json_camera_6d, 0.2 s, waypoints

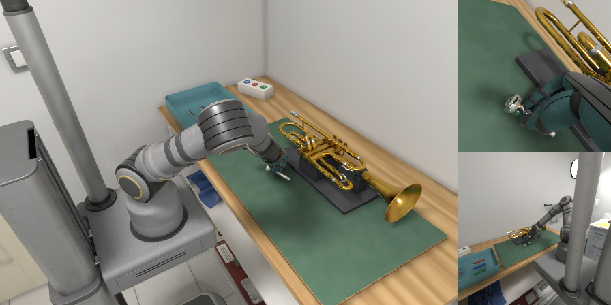R 156 59 1096, 1 75 67, 74 -45 50, 8, tips 13 28 105, 20 47 106, 5 49 105. Base. Camera 747, -8 -79 -60
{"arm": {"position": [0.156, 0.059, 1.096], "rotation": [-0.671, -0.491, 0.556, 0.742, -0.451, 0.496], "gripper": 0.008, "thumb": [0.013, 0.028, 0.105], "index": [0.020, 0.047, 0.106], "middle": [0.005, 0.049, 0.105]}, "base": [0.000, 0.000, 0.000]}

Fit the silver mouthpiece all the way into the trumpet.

{"arm": {"position": [0.143, 0.016, 1.089], "rotation": [-0.597, -0.521, 0.610, 0.802, -0.408, 0.437], "gripper": 0.000, "thumb": [0.014, 0.040, 0.101], "index": [0.019, 0.041, 0.104], "middle": [0.004, 0.043, 0.102]}, "base": [0.000, -0.001, 0.000]}
